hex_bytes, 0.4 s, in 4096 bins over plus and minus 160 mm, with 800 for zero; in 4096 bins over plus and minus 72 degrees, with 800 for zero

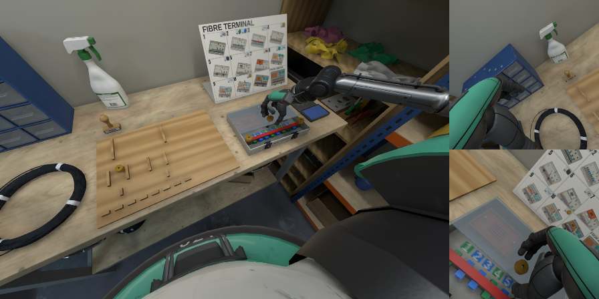R 183 401 436, -2 100 0, -55 -1 84, 43, tips 10 13 124, 23 71 125, 6 71 125, -10 40 66, -21 40 59. L -462 61 133, 0 100 0, 45 0 -89, 96, tips 15 12 123, 21 -106 124, 4 -106 125, -13 -107 122, -28 -104 102. Base. Head -18 52. Camera 1363, 1 82 57, 100 -2 0

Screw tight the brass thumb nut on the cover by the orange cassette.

7E78047EC80A7FA6A0A5482B853801800800800800800800800800800800800800800800800800800800000800800800800800800800800800800800800800800800800800800800800
